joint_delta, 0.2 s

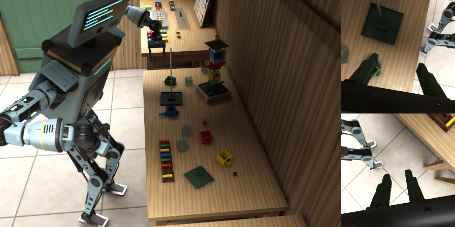R joints 76 98 -55 121 -64 71 -63, 351 -394 975, 5 44 -90, 99 -14 -1, 27. L joints 79 123 -71 127 -55 59 -73, 262 468 974, 18 -40 -90, -91 -41 -1, 72. Torso joints 429. Base. Camera 954 -1239 1968, -27 74 -61, 94 33 -1

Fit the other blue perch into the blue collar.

R500502499499501499497500 L500501501502499500502500 B505468500
